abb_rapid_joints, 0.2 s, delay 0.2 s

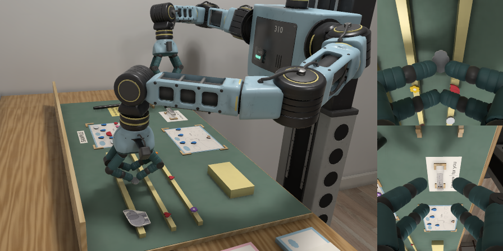R joints 104 92 -99 133 -76 84 40, 337 -278 132, -1 26 -97, -100 0 0, 28, tips 19 -22 131, 19 22 131, -19 22 131, -19 -22 131. L joints 74 34 -76 71 -99 86 36, 573 190 38, 1 -10 -100, 100 1 1, 7, tips 19 12 109, 19 -11 109, -19 -7 108, -19 7 108. Torso joints 635. Base. Camera 737 875 451, -36 -85 -37, -93 37 5
T_ROB_R: MoveAbsJ [104.4,92.3,-99.5,133.1,-75.6,84.3,40.4], vmax, fine, tool0;
T_ROB_R: g_MoveTo 28.1;
T_ROB_R: Set_thumb [18.8,-22.3,131.3];
T_ROB_R: Set_index [18.6,22.0,131.0];
T_ROB_R: Set_middle [-18.6,21.7,131.3];
T_ROB_R: Set_ring [-18.6,-21.7,131.3];
T_ROB_L: MoveAbsJ [74.4,34.1,-76.5,71.4,-99.4,86.3,36.0], vmax, fine, tool0;
T_ROB_L: g_MoveTo 6.9;
T_ROB_L: Set_thumb [18.6,12.0,108.7];
T_ROB_L: Set_index [18.6,-11.1,109.0];
T_ROB_L: Set_middle [-18.6,-6.5,107.8];
T_ROB_L: Set_ring [-18.6,6.7,107.8];
Set_torso [635.2];
Set_base [0.0,0.0,0.0];

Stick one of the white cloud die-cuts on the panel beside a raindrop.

T_ROB_R: MoveAbsJ [104.4,92.3,-99.5,133.0,-75.6,84.3,40.4], vmax, fine, tool0;
T_ROB_R: Set_thumb [18.8,-22.7,131.5];
T_ROB_R: Set_index [18.6,21.7,130.9];
T_ROB_R: Set_middle [-18.6,21.6,131.4];
T_ROB_R: Set_ring [-18.6,-21.6,131.3];
T_ROB_L: MoveAbsJ [71.4,37.9,-77.6,101.6,-101.6,88.4,62.4], vmax, fine, tool0;
T_ROB_L: g_MoveTo 0.0;
T_ROB_L: Set_thumb [18.6,9.5,107.2];
T_ROB_L: Set_index [18.6,-7.2,106.8];
T_ROB_L: Set_middle [-18.6,-5.1,106.6];
T_ROB_L: Set_ring [-18.6,5.3,106.5];
Set_base [0.0,0.1,0.0];
